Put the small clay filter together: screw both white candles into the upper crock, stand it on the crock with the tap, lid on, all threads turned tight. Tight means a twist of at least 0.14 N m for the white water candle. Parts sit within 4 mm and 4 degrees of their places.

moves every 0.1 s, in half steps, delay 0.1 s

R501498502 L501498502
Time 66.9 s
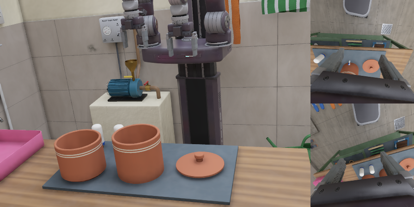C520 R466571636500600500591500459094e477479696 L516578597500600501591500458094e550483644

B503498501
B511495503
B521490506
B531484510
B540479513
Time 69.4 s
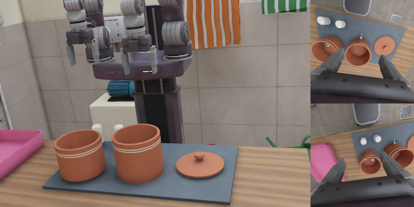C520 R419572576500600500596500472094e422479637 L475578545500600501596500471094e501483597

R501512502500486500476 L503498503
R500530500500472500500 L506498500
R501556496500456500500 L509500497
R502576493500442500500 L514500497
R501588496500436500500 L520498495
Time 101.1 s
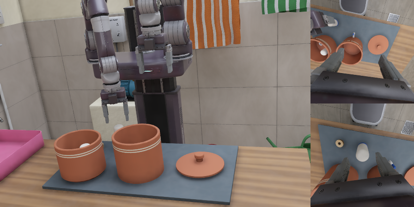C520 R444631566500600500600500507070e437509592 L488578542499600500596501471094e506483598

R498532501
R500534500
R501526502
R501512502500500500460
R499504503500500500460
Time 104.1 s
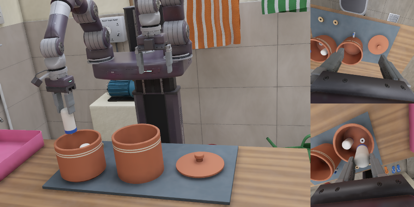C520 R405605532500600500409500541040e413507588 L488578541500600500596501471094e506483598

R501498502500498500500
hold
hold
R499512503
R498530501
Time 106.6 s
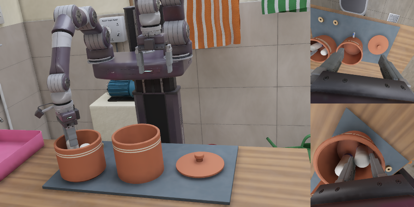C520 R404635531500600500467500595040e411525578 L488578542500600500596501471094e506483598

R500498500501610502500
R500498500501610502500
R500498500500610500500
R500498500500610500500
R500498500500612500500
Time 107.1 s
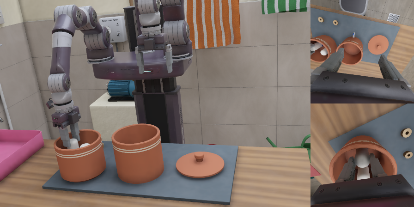C520 R404635531500600500557500582040e411525578 L488578542500600500596501471094e506483598

R500498500500612500500
R500498500500610500500
R500498500500610500500
R500498500500610500500
R500498500500610500500
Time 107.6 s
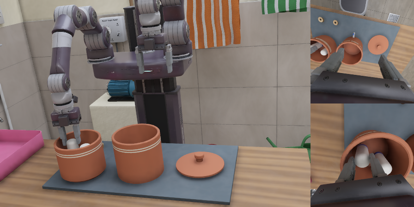C520 R404635531500600500600500492040e411525578 L488578542499600500596501471094e506483598

R500498500500610500500
R501498502501610502500
R501498502501612502500
R501498502501610502500
R501498502501610502500
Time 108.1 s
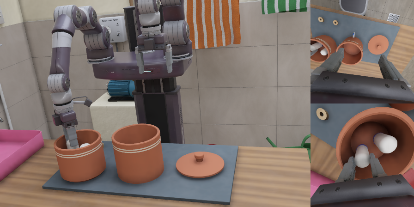C520 R404635531500600500543500410040e411525578 L488578542500600500596501471094e506483598

R501498502503610501500
R501498502502610499500
R501498502502608499500
R501498502502610499500
R501498504502610499500
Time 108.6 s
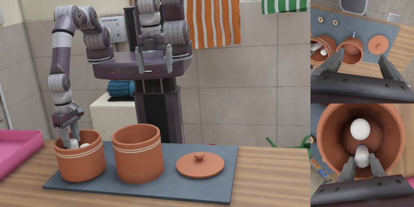C520 R404635531500600499435499424040e411525578 L488578542500600500596501471094e506483598

R501498504502610499500
R501498504502602499500
R501498504502564499500
hold
hold
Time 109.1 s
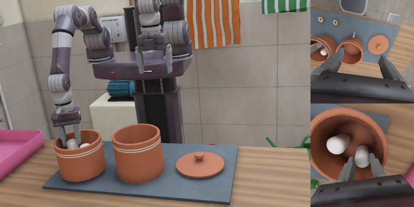C520 R404635531500600500400500493040e411525578 L488578541500600500596501471094e506483598

R501498504500500500500
hold
hold
R501498504500500500510
R501498504500500500509
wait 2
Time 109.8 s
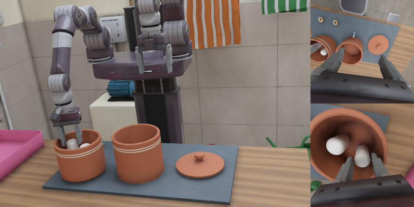C520 R404635532500600500400500494049e412525578 L488578542499600500596501471094e506483598

R500498500500492500500
R500498500500454500500
R501498502499412498500
R499496503499394498500
R499496503500392500500
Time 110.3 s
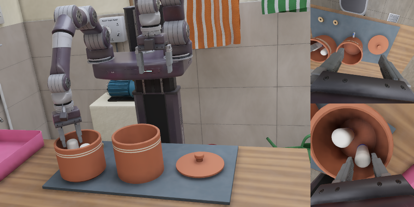C520 R404635531500600500413500451049e411526578 L488578541500600500596501471094e506483598

R501498502500390500500
R501500502499390498500
R501500502499390498500
R501498502500390500500
R501498502500390500500
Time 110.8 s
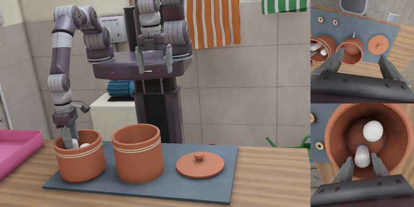C520 R404635531500600500498500400049e411526578 L488578541500600500596501471094e506483598

R499498503499392498500
R499498503499392498500
R501498502500390500500
R501498502500390500500
R501498502499390498500
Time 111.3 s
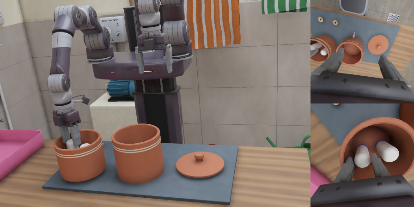C520 R404635532500600500585500448049e411526578 L488578542500600500596501471094e506483598

R500498500499390498500
R500498500498392501500
R501498502498390501500
R499498504500390500500
R499498503500390500500
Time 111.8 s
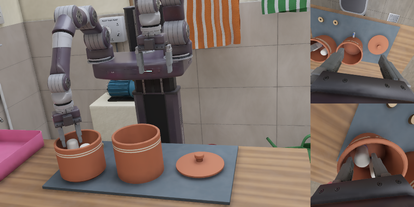C520 R404635531500600500588500548049e412526578 L488578542500600500596501471094e506483598

R501498502500392500500
R501498502500392500500
R501498502499398498500
R501498502499436498500
R499498503500478500500
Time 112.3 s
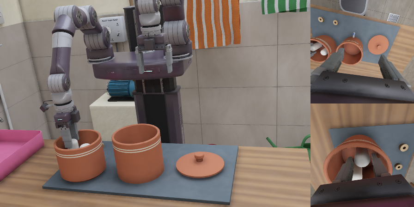C520 R404635531500600500510500599049e411526578 L488578541499600500596501471094e506483598

hold
R501498502500502500460
R501498502500500500460
R501498502500500500460
hold
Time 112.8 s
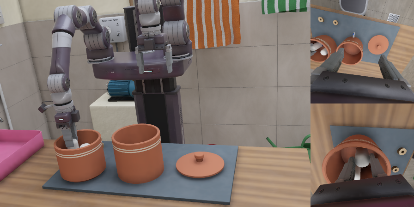C520 R404635531500600500506500600040e411526578 L488578541500600500596501471094e506483598

R501498502500508500500
R501498502500546500500
R501498502500588500500
R501498502501606502500
R501498502501610502500e500496494 Le499502498
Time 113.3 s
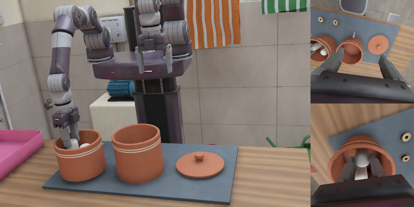C520 R404635531500600500549500587040e411526578 L488578542500600500596501471094e506483598

R501498502500610500500
R501498502500610500500
R501498502501608502500
R501498502501608502500
R501498502501610502500
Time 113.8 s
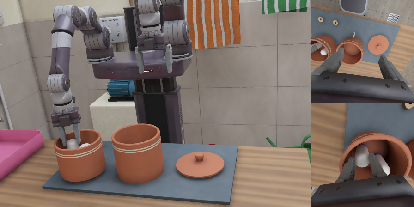C520 R404635531500600500600500492040e411525577 L488578542500600500596501471094e506483598

R501498502501610502500
R501498502501610502500
R501498502501608502500
R501498502501610502500
R501498502501610502500
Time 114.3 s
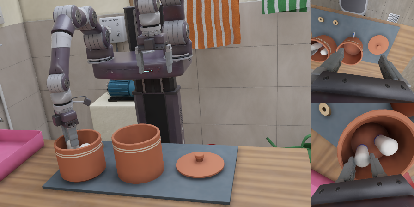C520 R404635531501600500552499415040e411525578 L488578542500600500596501471094e506483598

R501498502503608501500
R501498502503610501500
R501498502503610501500
R501498502503608501500
R501498502503610501500
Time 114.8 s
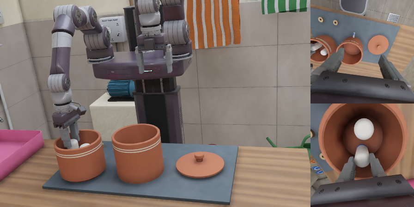C520 R404635531500600499452499412040e411525578 L488578542500600500596501471094e506483598

R501498502502610499500
R501498502502610499500
R501498502502602499500
R501498502499564498500
R501498502499522498500
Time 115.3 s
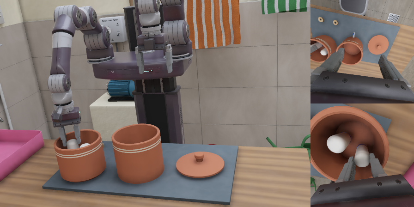C520 R404635531499600500401499490040e412525578 L488578542500600500596501471094e506483598

hold
hold
R501498502499500498510
R501498502499500498509
hold
hold
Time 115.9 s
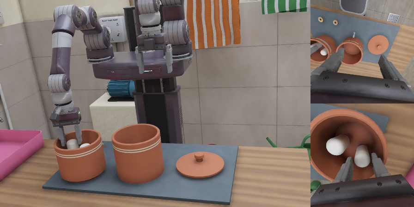C520 R404635531500600500400500494049e411525578 L488578542499600500596501471094e506483598

R501498502500474500500
R501498504500430500500
R501498504500402500500
R501496502500392500500
R501496502499390498500
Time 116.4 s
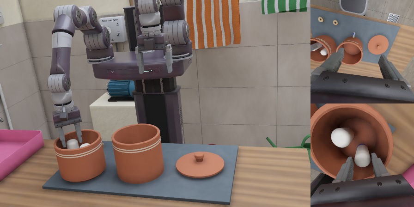C520 R404635532500600500412500452049e411525578 L488578542499600500596501471094e506483598

R499498503499390498500
R499498503500390500500
R500498500500390500500
R501498502499390498500
R501498502499392498500
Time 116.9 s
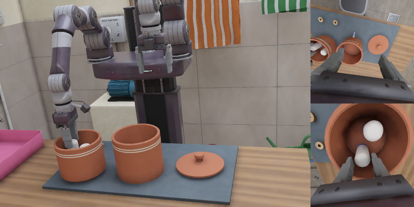C520 R404635531500600500498500400049e411525578 L488578542500600500596501471094e506483598

R501498502500392500500
R501498502500390500500
R499498503500390500500
R499498503500392500500
R501498502499390498500
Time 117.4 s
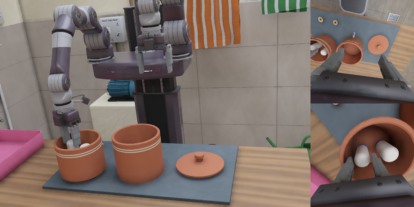C520 R404635531500600500590500457049e411525578 L488578542499600500596501471094e506483598

R501498502499390498500
R501500502500390500500
R501500502500390500500
R501498504500392500500
R499498503500392500500
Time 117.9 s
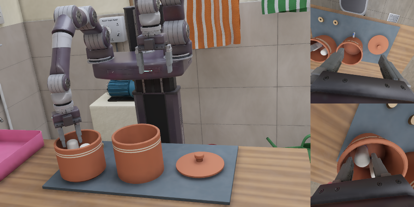C520 R404635531500600500588500548049e411526578 L488578542500600500596501471094e506483598

R499498503500414500500
R501498502499460498500
R501498502
R501498502498500501500
R501498502498500501460
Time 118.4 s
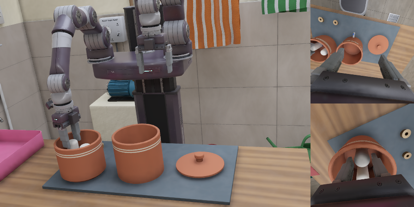C520 R404635531500600500546499589049e411526578 L488578542499600500596501471094e506483598

R501498502500500500460
R499498503500500500460
R499498504500500500490
R499498503500526500490
R499498503501570502490
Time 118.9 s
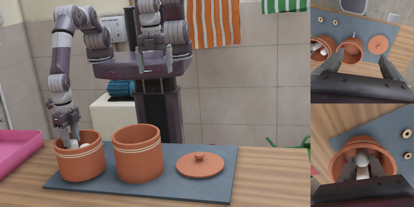C520 R404635531500600500546500589040e411525578 L488578541499600500596501471094e506483598

R499498503501600502500
R501498504500608500500
R501498504500608500500
R501498504500610500500
R501498504500610500500
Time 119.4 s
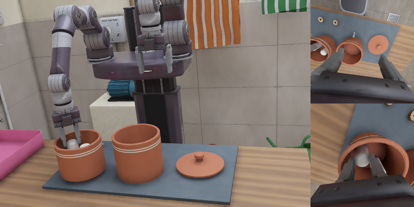C520 R404635531500600500597500523040e411525578 L488578541500600500596501471094e506483598

R501498504500610500500
R501498504503610501500
R501498504503610501500
R501498504501608502500
R501498504501610502500
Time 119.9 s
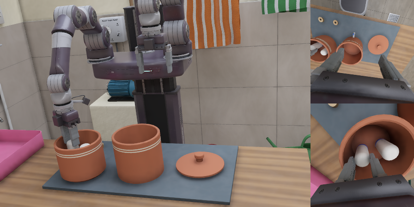C520 R404635531500600500568500427040e411526578 L488578542500600500596501471094e506483598

R501498504503610501500
R501498504502608499500
R501498504502610499500
R501498502503610501500
R501498502503610501500
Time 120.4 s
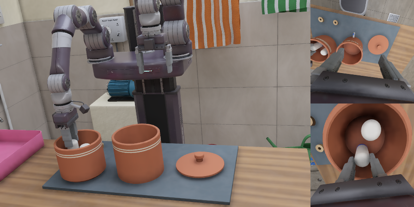C520 R404635531500600499471499404040e411525578 L488578541500600500596501471094e506483598

R501498502502610499500
R501498502500610500500
R501498502500610500500
R501498502500584500500
R501498502500540500500
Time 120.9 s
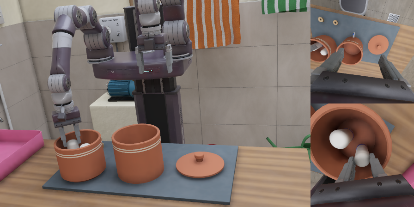C520 R404635531500600500401500484040e411526578 L488578541500600500596501471094e506483598

hold
hold
R501498502500500500510
R501498502500500500509
hold
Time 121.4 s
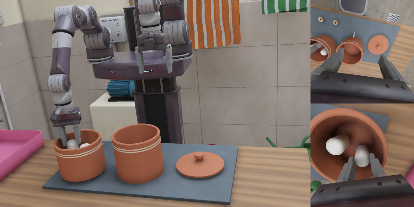C520 R404635531500600500400500494042e411526578 L488578542500600500596501471094e506483598

hold
R501498502500492500500
R501498502499454498500
R501498502499412498500
R499498503500394500500
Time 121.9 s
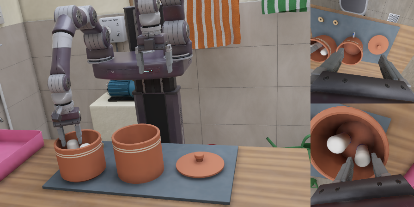C520 R404635531500600500404500471049e411526578 L488578542499600500596501471094e506483598

R501498502500390500500
R501498502499390498500
R501498502499390498500
R499498503500390500500
R501498502500390500500
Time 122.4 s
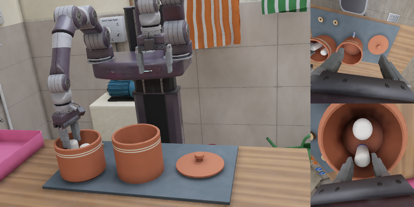C520 R404635531500600500467500406049e411526578 L488578541499600500596501471094e506483598

R501498502499392498500
R501498502499392498500
R499498503500390500500
R501498502500390500500
R501498502500392500500
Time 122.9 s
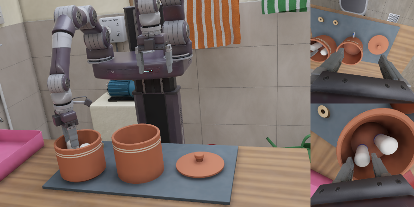C520 R404635531500600500565500424049e411526578 L488578542499600500596501471094e506483598

R501498502499390498500
R501498502499390498500
R499500503500392500500e500496494 Le499502498
R499500503500390500500
R501498502500390500500
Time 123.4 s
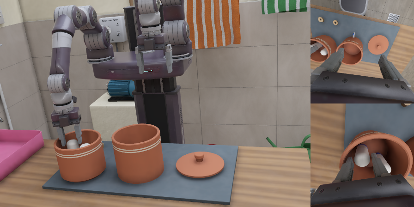C520 R404635531500600500596500528049e411525577 L488578542500600500596501471094e506484598

R501496502497392499500
R501496502499392498500
R501498502500390500500
R501500502500398500500
R501498502500438500500
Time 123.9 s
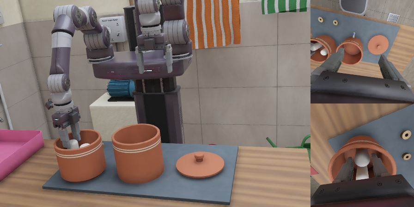C520 R404635531500600500525500597049e411525577 L488578542500600500596501471094e506484598

R499498503500478500500
hold
R501498502498500501460
R501498502498502501460
R501498502500502500460
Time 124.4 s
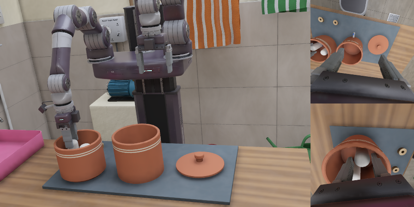C520 R404635531500600500506500600040e411525577 L488578542500600500596501471094e506484598

hold
R501498502500508500500
R501498502500546500500
R501498502500586500500
R501498502500606500500
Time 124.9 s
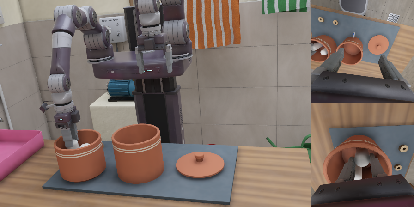C520 R404635531500600500522500598040e411525577 L488578542500600500596501471094e506484598

R501498502500608500500
R501498502500608500500
R501498502500608500500
R501498502500608500500
R501498502501608502500
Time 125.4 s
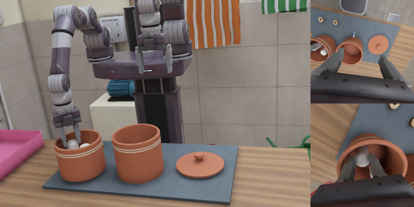C520 R404635531500600500594500533040e411525577 L488578542500600500596501471094e506484598

R501498502501610502500
R501498502501610502500
R501498502501608502500
R501498504501608502500
R501498504501608502500
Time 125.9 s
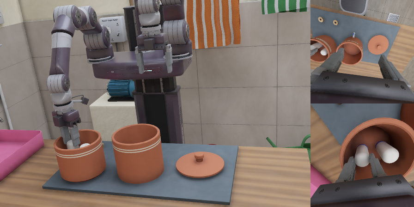C520 R404635531501600500576500435040e411525578 L488578542500600500596501471094e506484598

R501498502501608502500
R501498502503610501500
R501498502503610501500
R501498502503608501500
R501498502500606500500
